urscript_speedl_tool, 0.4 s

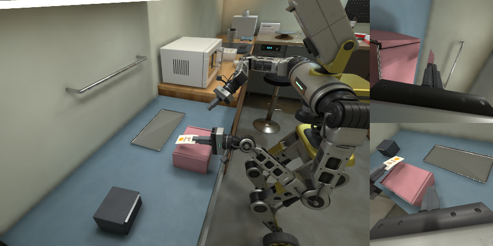R 120 476 800, -72 64 -26, -34 0 94, 0. L 36 502 580, -95 14 29, -13 -99 3, 0. Base. Camera 651, -1 58 81, 100 2 0

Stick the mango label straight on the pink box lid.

speedl(in_tool([0.000, 0.000, 0.000, 0.00, 0.00, 0.00]), a=5) # right
rq_move(255) # right
speedl(in_tool([-0.125, -0.038, -0.046, 0.09, -0.03, 0.03]), a=5) # left
rq_move(255) # left
set_base([0.000, 0.000, 0.000])
